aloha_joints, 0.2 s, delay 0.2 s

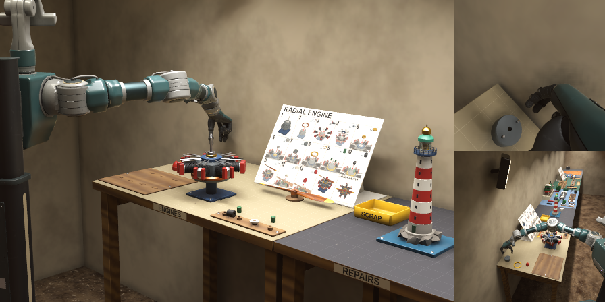R joints 95 47 -113 51 -89 43 -157, 723 -435 888, -1 0 -100, 96 -26 -1, 71, tips 15 4 124, 24 90 125, 7 90 125, -10 40 66, -22 39 60. Torso joints 637. Base. Camera -1795 -1160 1433, 94 26 -22, 26 -96 0
[1.659, 0.828, -1.973, 0.883, -1.558, 0.750, -2.732, 0.74, 0.015, 0.004, 0.124, 0.024, 0.090, 0.125, 0.007, 0.090, 0.125, -0.010, 0.040, 0.066, -0.022, 0.039, 0.060, 0.637, 0.000, 0.000, 0.000]

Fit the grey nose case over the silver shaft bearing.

[1.624, 0.807, -1.964, 0.846, -1.548, 0.728, -2.745, 0.74, 0.015, 0.004, 0.124, 0.024, 0.090, 0.125, 0.006, 0.090, 0.125, -0.010, 0.040, 0.066, -0.021, 0.039, 0.059, 0.637, 0.000, 0.000, 0.000]
